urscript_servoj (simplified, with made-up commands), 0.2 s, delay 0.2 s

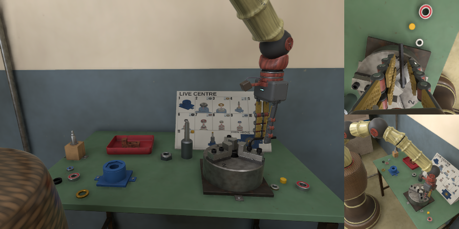R joints 44 50 14 63 1 52 21, 584 -519 917, 3 0 -100, -91 -42 -2, 22. Torso joints 274. Base. Camera -81 -373 1168, 93 22 -28, 23 -97 -1
servoj([0.7593, 0.8655, 0.2493, 1.0932, 0.0206, 0.9053, 0.3679])
rq_move(212)
set_torso([0.274])
set_base([0.000, 0.000, 0.0000])

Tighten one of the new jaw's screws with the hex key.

servoj([0.7576, 0.8669, 0.2399, 1.0841, 0.0163, 0.9324, 0.3727])
rq_move(211)
set_base([0.000, 0.000, -0.0001])
